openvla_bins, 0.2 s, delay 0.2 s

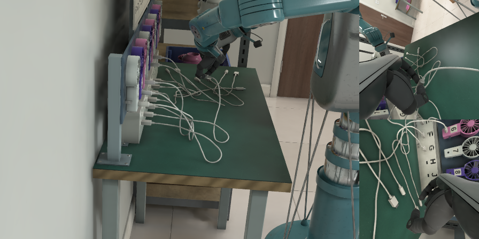R 114 -218 1895, -27 59 76, -90 12 -42, 15, tips 17 26 106, 18 68 107, 7 43 74. L 69 -125 1558, -37 74 56, -58 28 -76, 1, tips 18 -36 106, 18 -58 108, 6 -45 62. Base. Camera 605, 6 -92 -39

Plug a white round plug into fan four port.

128 128 128 128 128 128 40 128 128 128 128 128 128 128 128 128 107 132 119 131 102 119 0 128 128 128 128 128 128 128 128 128 128 128 128
